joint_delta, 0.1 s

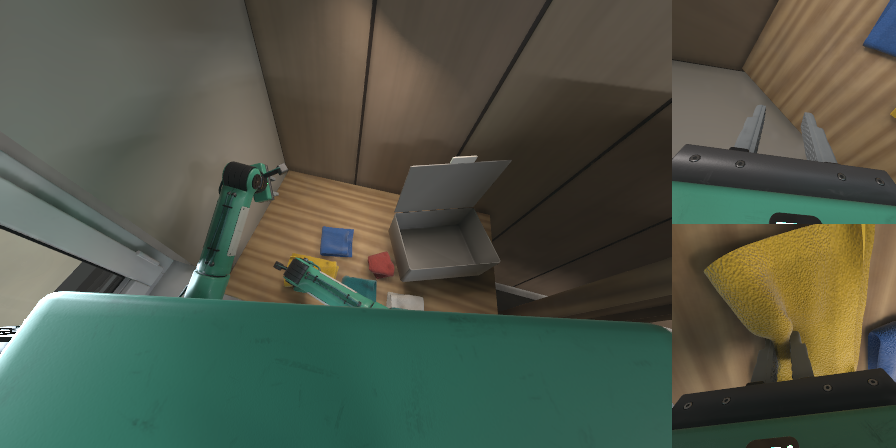R joints 14 -8 -61 66 -4 -76 -20, 404 131 821, 22 -3 -98, 97 -13 22, 14. L joints 15 15 -10 107 15 -83 -63, 635 252 1106, 57 -8 -81, -80 -24 -54, 42. Torso joints 926. Base. Head 3 58. Camera 121 5 1703, 53 3 -85, 5 -100 0

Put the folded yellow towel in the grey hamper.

R502504505517507482493493 L500500500501500499500500 B500500500 E499500
